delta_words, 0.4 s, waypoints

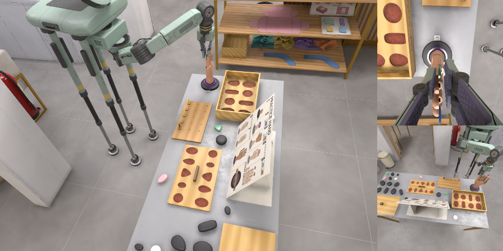R 12 871 1267, -3 100 0, -97 -3 24, 12. Base. Camera 1125, -7 75 65, 100 10 0

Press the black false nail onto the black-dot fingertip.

R right 1 up 15 ccw 1 open 1 B501500500
